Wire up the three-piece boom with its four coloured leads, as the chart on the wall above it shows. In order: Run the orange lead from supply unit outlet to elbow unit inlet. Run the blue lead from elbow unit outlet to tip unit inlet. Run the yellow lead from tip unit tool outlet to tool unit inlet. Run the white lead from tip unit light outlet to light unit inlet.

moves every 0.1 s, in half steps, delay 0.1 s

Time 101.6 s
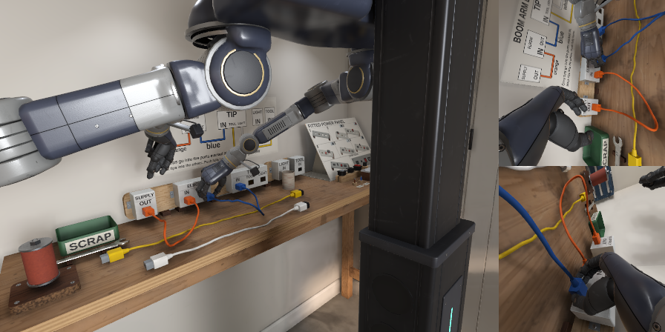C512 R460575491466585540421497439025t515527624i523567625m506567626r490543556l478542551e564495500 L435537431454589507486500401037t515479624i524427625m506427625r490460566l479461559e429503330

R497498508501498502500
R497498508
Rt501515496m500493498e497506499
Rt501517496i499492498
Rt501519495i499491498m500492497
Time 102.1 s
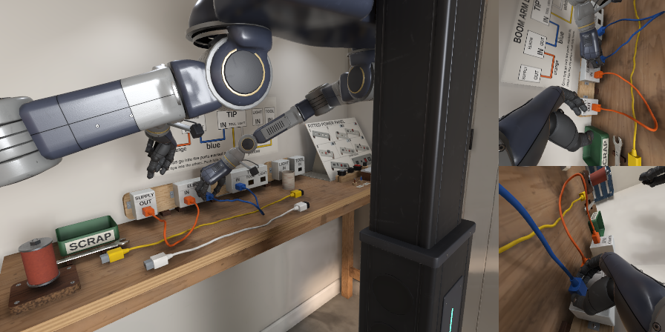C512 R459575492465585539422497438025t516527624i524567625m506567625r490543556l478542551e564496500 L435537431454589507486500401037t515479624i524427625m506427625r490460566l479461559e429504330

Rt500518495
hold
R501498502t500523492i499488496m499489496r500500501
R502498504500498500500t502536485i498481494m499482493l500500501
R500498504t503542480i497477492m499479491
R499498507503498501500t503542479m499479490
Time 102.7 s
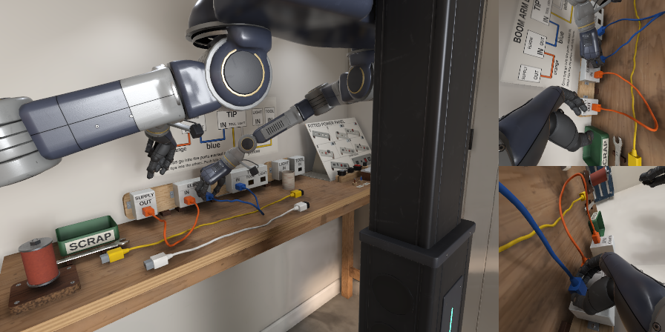C512 R459575492465585539422497437024t516528624i524567625m506567625r490543556l478542551e565497500 L435537431454589507486500401037t515479624i524427625m506427625r490460566l479461559e429503330

R497496512503496501500r500500499l501500500
R493496520503494501500t503542479
R492498523501492502500
R492496527502492504500
R492496532504494505500
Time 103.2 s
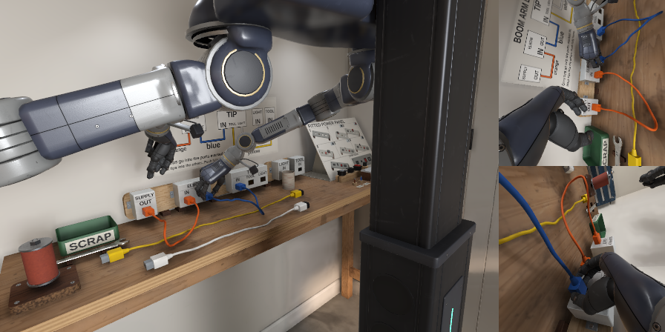C512 R458575494463585537426497432023t518529624i525568626m505566625r490543556l478542551e567505498 L435537431454588507486500401037t515479624i524427625m506427625r490460566l479461559e429503330

R489496535506494504500t502542479
R490498537503494503500
R492500534503500503500
R492500534503506503500
R492500534503502503500
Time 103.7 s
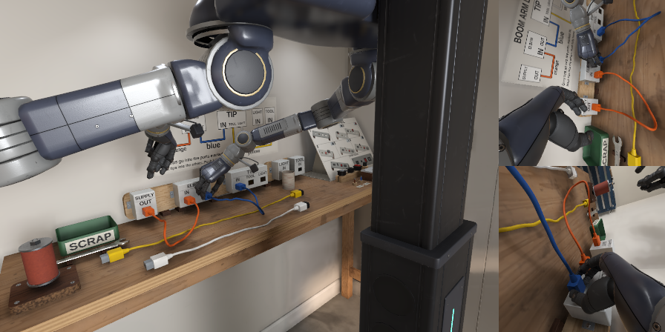C512 R457574495460585535431497428022t522531623i526570626m505566625r490543556l478542551e567509497 L435537431454588507486500401037t515479624i524427625m506427625r490460566l479461559e429503330

R492500534503498503500
R492500532503504503500e492494501
R489498526503512503500e492480506
R493500518503514501500
R496502510501514502500
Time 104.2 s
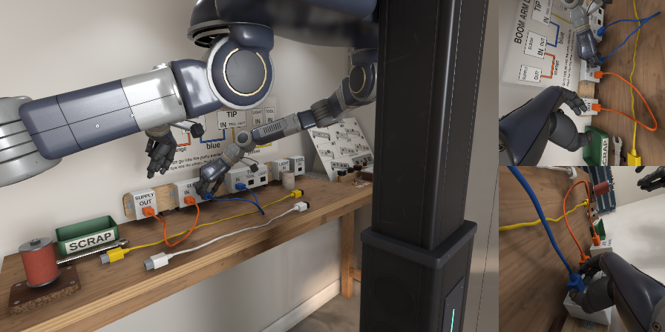C512 R457574496460584535431497428022t523532623i526570626m505566625r490543556l478542551e567508498 L436537431454588507486501401037t515479624i524427625m506427625r490460566l479461559e429504330

R497502503500514500500
R498502496500514500500
R499502498500510500500t500539479i495475491
R500502500
hold
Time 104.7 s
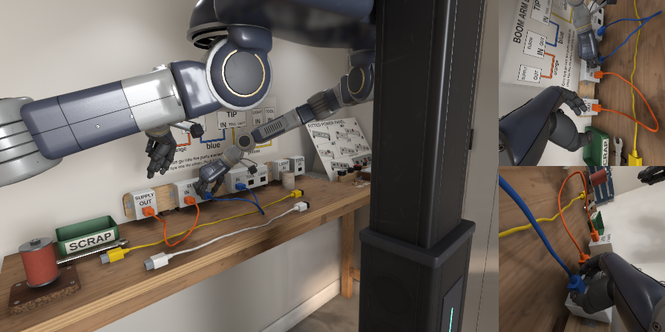C512 R457575495464585539424497435022t520530624i525569626m504566625r490543556l478542551e565501499 L435537432454589507486500401037t515479624i524427625m506427625r490460566l479461559e429504330

Rt503541479i496477492
R500502500
R498504496499508498500
R499504492499510498500
R498504494
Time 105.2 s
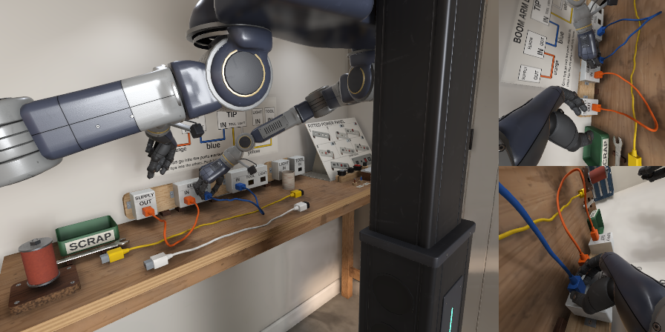C512 R457575495465585540422497438022t519530624i525568626m504566625r490543556l478542551e564498499 L435537431454588507486500401037t515479624i524427625m506427625r490460566l479461559e429504330

R499502498t503531487i497484495m501486494
Rt501510498i499496499m500496499
Rt500499500i500501500m500501500
R499504498500500500500t500498500i500503500m500503500
Rt500498499i500504500m500504500
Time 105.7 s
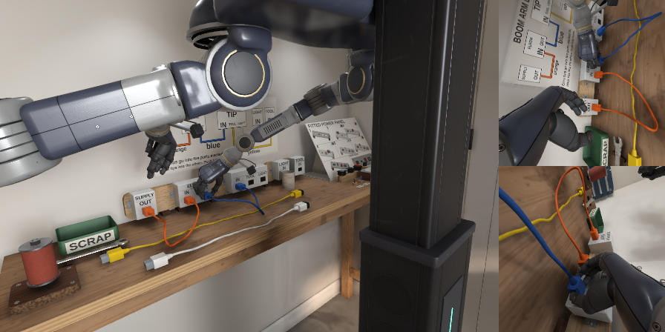C512 R457575494466585540421497439026t519527625i524569626m504566624r490543556l478542551e563496499 L435537431454589507486500401037t515479624i524427625m506427625r490460566l479461559e429504330

Rt500497500i500505500m500505501r500500501
Rt498493500i500503500m501507501r500500503l500498504
Rt496493500m501504501r500499504l500499503
Rt497497500m502501500r500498507l501498506
Rt498500500i499499500m501499500l501499504
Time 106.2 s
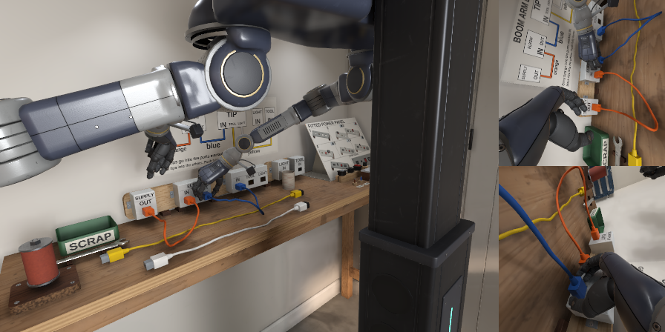C512 R457575494466585540421497438040t516519624i524574626m505574625r490542560l478540555e563497499 L435537431454589507486500401037t515479624i524427625m506427625r490460566l479461559e429504330

Rr500500503l501499504
Rt499501500r500500502
Rl500500502
hold
Rr500499501
R504496498
R505490496r500499501
R508480492
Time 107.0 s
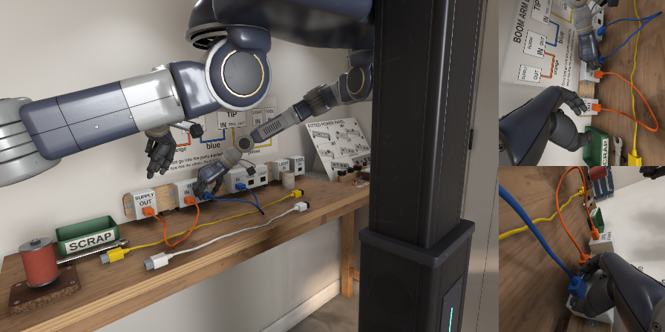C512 R457575494466585540421497439037t515520624i523573626m506573625r490540565l479539560e563497499 L435537431454589507486500401037t515479624i524427625m506427625r490460566l479461559e429504330

R511468485e502462504
R517454478e500436504
R529444470500502500500e512430503 L501500497500498500500
R539442468499506498500t500497500i500504499m500503500e535456505 L498500496500496500500t500504500i500496500m500497500
R546448474497512499500e548486506 L496502495501494502500
